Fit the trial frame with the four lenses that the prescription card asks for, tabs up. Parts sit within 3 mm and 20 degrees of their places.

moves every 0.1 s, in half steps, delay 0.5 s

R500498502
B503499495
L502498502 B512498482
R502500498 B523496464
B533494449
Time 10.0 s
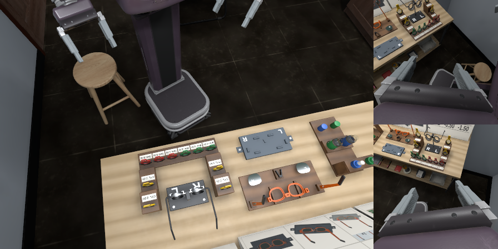C567 R435615354537573442423490437094e427506397 L532614386458573446419497559094e543507439

B540492438
L501502492 B544491433
B543491433
B538492440
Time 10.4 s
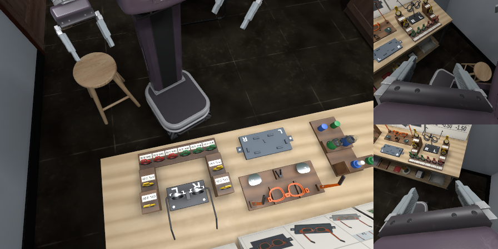C567 R433615354535572441421489440094e426506396 L531613382457573447421498562094e544507436

B531493451
B521496467
B509498485
hold
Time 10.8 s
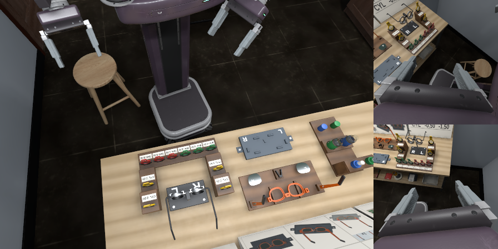C567 R423615346524573436411489455094e423506391 L524614356447573456434497575094e546507410

hold
hold
hold
hold
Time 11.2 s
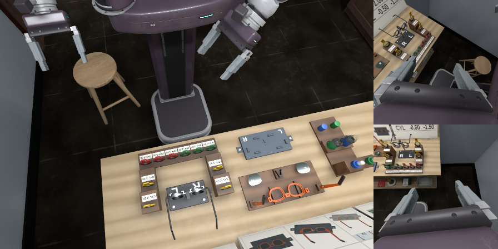C567 R413616343516573433406490466094e420506387 L516614340443573463443497582094e544507389

hold
hold
hold
L499506498504498499491
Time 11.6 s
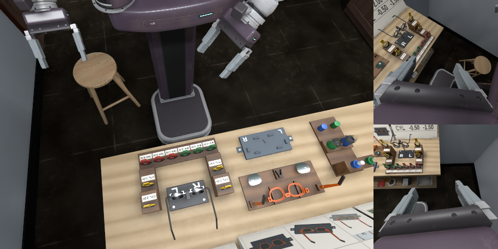C567 R414615344516573433406490466094e420506387 L516614342442573463443497582094e544507388

L498516494509496495468
L496526487514492491500
L493534484519490487488
L491546478522484484500
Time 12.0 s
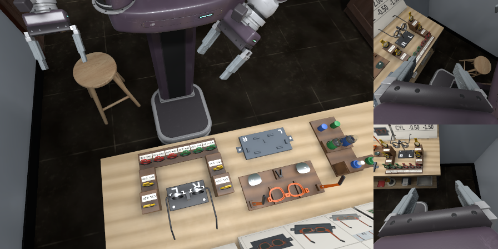C567 R414615344516573433406490466094e420506387 L516614341442573463443497582094e544507388

L489554474522480482500
L491556471518478479500
L493554471514476479500
L492550469508472479500
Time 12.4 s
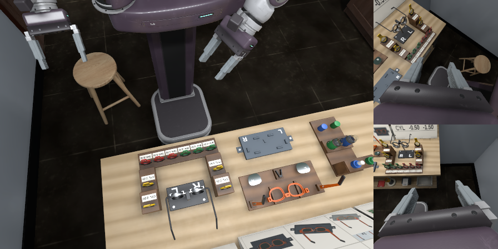C567 R414615344516573433406490466094e420506387 L515618339447578467440493580051e542508385

L494548468503470478500
L496546468498468480500
L496544468494468481500
L496542470491468484500
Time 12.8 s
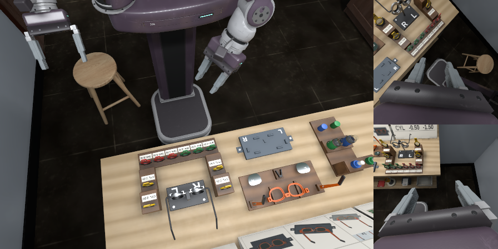C567 R414615344516573433406490466094e420506387 L512630333462589473428490569050e536512375

L497540472489468487500
L498536473486470490500
L500532475482474491500e490568535
L500530473479474494500e481544500
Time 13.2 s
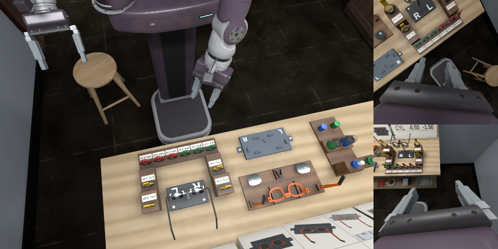C567 R413615343516573433406490466094e420506387 L510641326482593469414500552050e528521371

Re503502501 L498530467476472497500e475542487
Re498500501 L495530466473472500500e475546487
L496528468472474503500
Re496500501 L496530468470476505500e477550487
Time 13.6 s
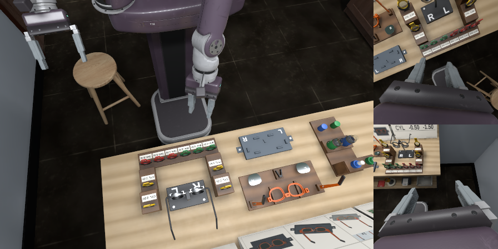C567 R413615344516573433406490466094e420506387 L509649320498592460406512531050e525538381

L498530467471476507500
L496530470471478509500
L498524475470480512500
Re498500501 L500518481473484513500e486538490
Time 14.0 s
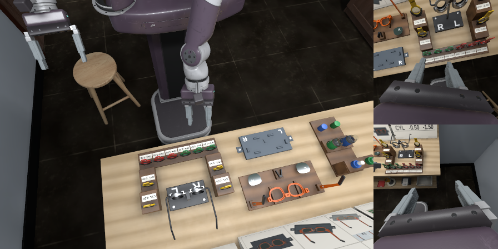C567 R413615344516573433406490466094e420506387 L509656314509584447402517510050e520547379

Re496500501 L499512485478488511500e487528485
Re496500499 L500508487484492509500e488522489
Re496500499 L501508491487494506500e491520492
L503506495491494505500e493514492
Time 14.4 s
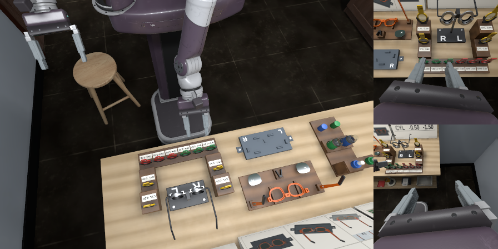C567 R413615344516573433406490466094e420506387 L508663307515573433401512490050e516559376

L501504497
L502502499498498501500
hold
hold
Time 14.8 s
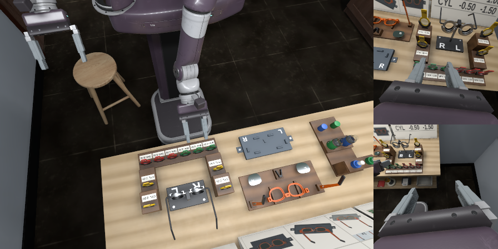C567 R413615344516573433406490466094e420506387 L507665304516564425402502480050e513565374

hold
hold
hold
hold
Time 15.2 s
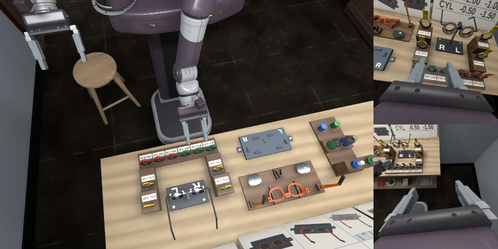C567 R413615344516573433406490466094e419506387 L507666303518562423402500478050e512567373

hold
hold
L503498501
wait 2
L503500501498500501484
L505508496
L508516493e498514482
Re496500499 L509522489e497518478
Re494500500 L510526486501500502496e500522481
L508528487
L506526487498500501497
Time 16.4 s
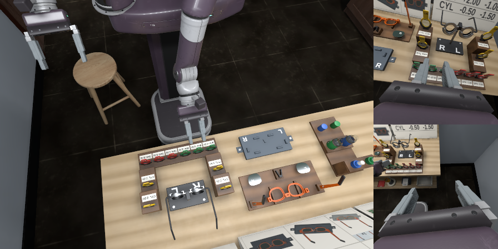C567 R413615344516573433406490466094e419506387 L508667303517561423402500478034e512568373

L505522490
L504520492
hold
hold
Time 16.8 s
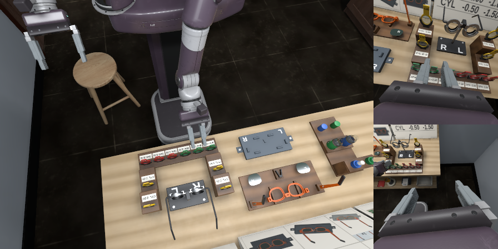C567 R413615344516573433406490466094e419506387 L509672300517561423403500478030e511571369

L501498502
L501500502500500500481
hold
L503498501
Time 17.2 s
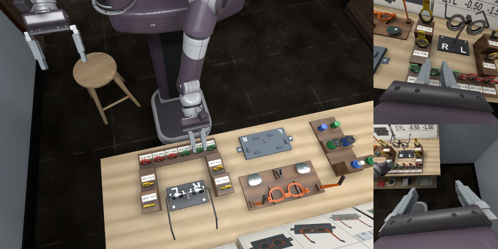C567 R413615344516573433406490466094e419506387 L510677298518561422403499478027e512577367

hold
hold
hold
L501486502
L500472500
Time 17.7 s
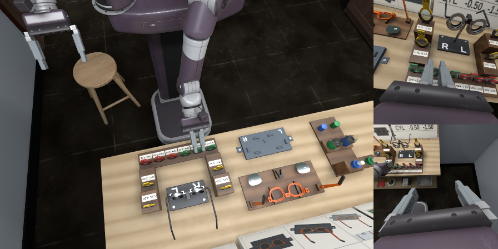C567 R413615344516573433406490466094e419506387 L510677298518561423403500478017e512578367

L501460496
L501456489
L500452473
L497450453500500500500
L495446434
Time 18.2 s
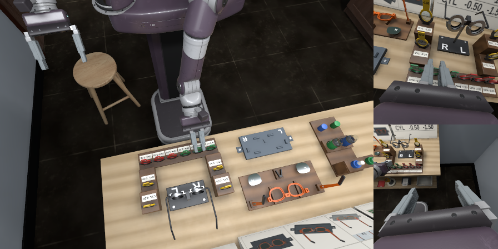C567 R413615343516573433406490466094e419506387 L510675298517561423403499478017e512577367

L494442424
L494438418
L495438420500500500500
L495446426
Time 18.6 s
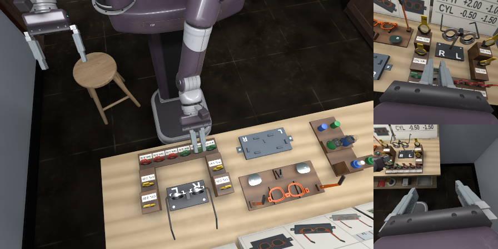C567 R413615344516573433406490466094e419506387 L510666294517561422402499478017e513569367

L497460434
L500478437
L504492442
L505512458
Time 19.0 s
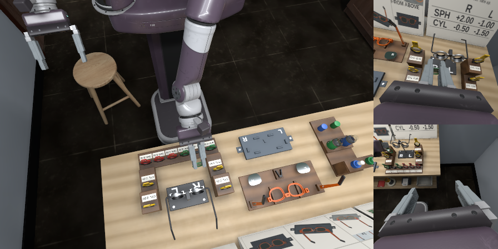C567 R413615343516573433406490466094e419506387 L508654277517561423402500478017e514563362

L503528478
L502534493
L501528502
L501522504500500500500
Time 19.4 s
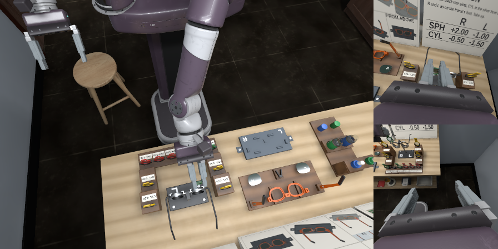C567 R413615344516573433406490466094e419506387 L508647263518561423403500478017e514562354

L501516504
hold
hold
hold
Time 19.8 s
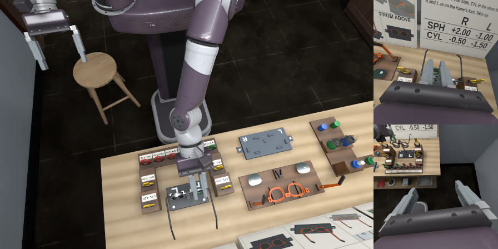C567 R414615343516573433406490466094e419506387 L508653258517561423402500478017e514568350

hold
hold
hold
hold
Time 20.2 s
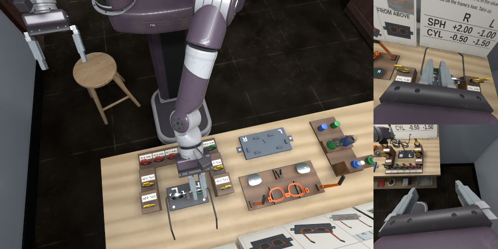C567 R413615343516573433406490466094e419506387 L508656258517561423402500478017e514572350

L501498504
L502500508
L501500508
L501500508
L502500506
L503504503
L503506501
L501506502
L501506502
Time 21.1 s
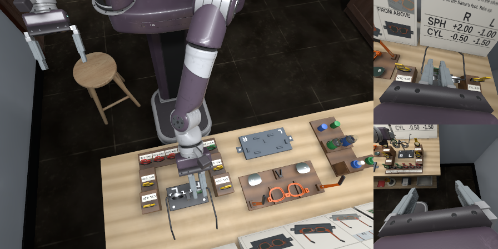C567 R413615343516573433406490466094e419506387 L508656259517561423402500478017e514572350

L501506502
L501506502
L501506502
L501506502
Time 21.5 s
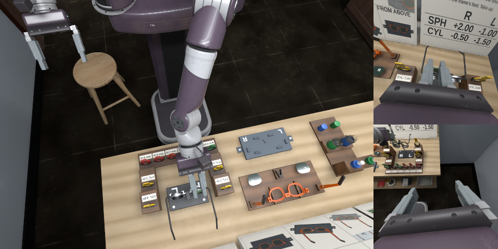C567 R413615343516573433406490466094e419506387 L508657259517561423402500478017e514572350

L503504501
L503502503
hold
hold
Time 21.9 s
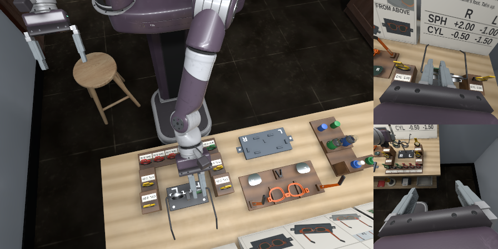C567 R413615343516573433406490466094e419506387 L508659259517561423402500478017e514574350

hold
L501498502
L501498502500500500510
hold
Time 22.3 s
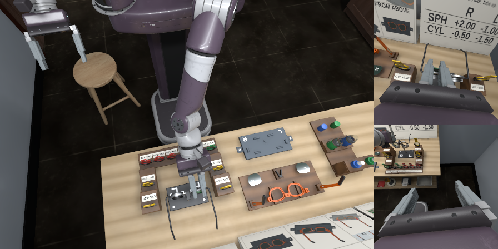C567 R413615343516573433406490466094e419506387 L508660259517561423402500478017e514575350

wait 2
L501492508
L499484517
L496476527500500500504
L491474537
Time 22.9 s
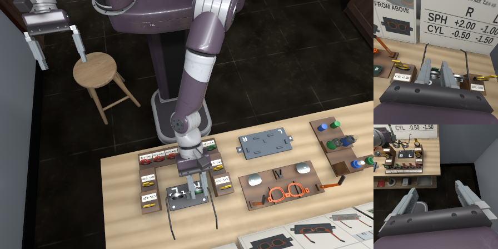C567 R413615343516573433406490466094e419506387 L508660259517561423402500478027e514575350

L480484549498500501504
L470504556
L460524566497500499505
L452536572
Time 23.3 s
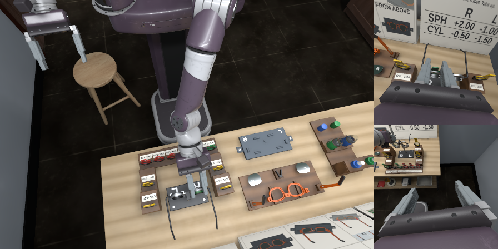C567 R413615343516573433406490466094e419506387 L508659260517561423402500478027e514574351

L449540576497500499505
L448538574496500499500
L455534567496500499503
L465528554
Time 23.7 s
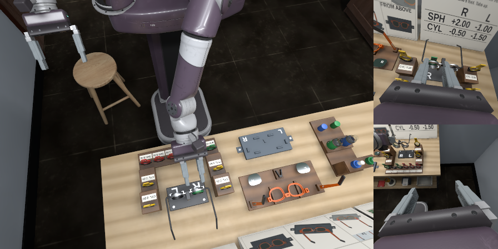C567 R414615344516573433406490466094e419506387 L504657269517561422402499478035e511569356

L475522540
L483516531500500500500
L486510521
L490506516
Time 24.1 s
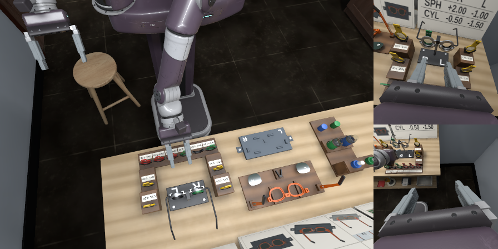C567 R413615343516573433406490466094e419506387 L493664284517559421402500478045e503573364

L495504510500500500503
hold
hold
hold
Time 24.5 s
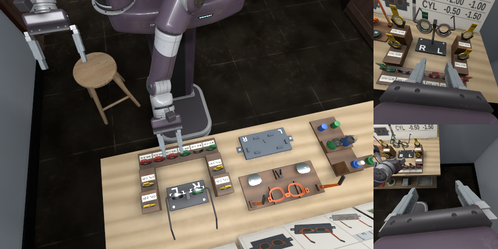C567 R413615344516573433406490466094e419506387 L486670294518558420402500478048e498577368

hold
hold
hold
hold
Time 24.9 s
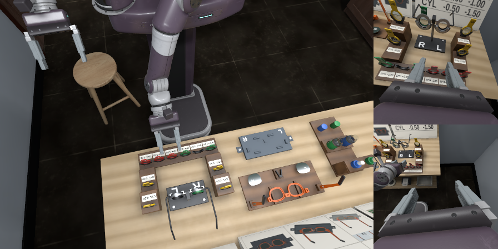C567 R413615344516573433406490466094e419506387 L485671296518558420402500478051e497578369

L503506497500500500492
L504514492500500500482
L503520491
L503520491499500503494
L504518492
L502514493
L501508496
hold
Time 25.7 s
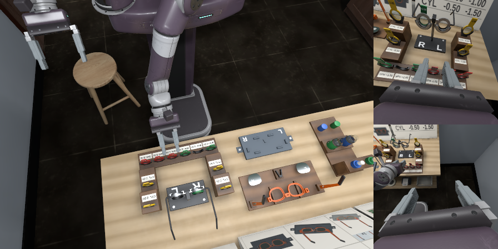C567 R413615344516573433406490466094e419506387 L485672295518558420402500478033e497579368

hold
L503498501500500500481
hold
hold
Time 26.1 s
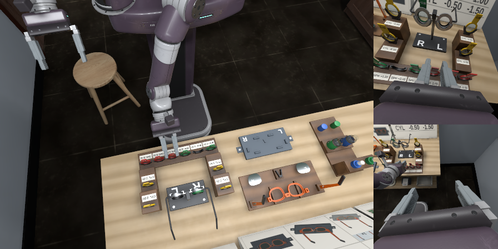C567 R413615344516573433406490466094e419506387 L485676293518557420403499478027e497584367

hold
hold
hold
L501484502
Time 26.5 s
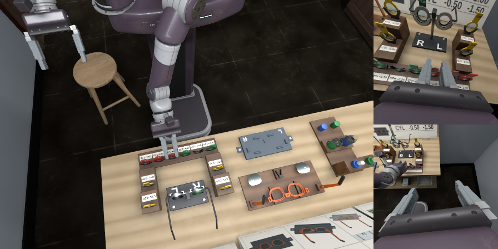C567 R413615344516573433406490466094e419506387 L485677292518557420402499478017e497584367

L503468501
L503456495
L505450484
L508444461
L512440441
L513436424
L515430417
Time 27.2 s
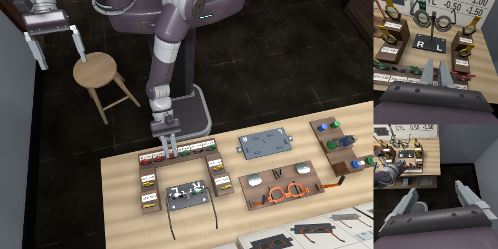C567 R413615343516573433406490466094e419506387 L485674292517557420402499478017e498581367

L515432417
L514438420497500499500
L514456426
L514476434
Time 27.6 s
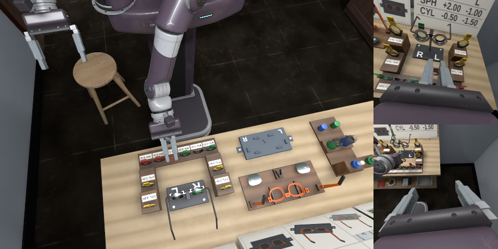C567 R413615344516573433406490466094e419506387 L487663285518557420402499478017e500573364

L510502448
L507522464
L505532484
L503532497
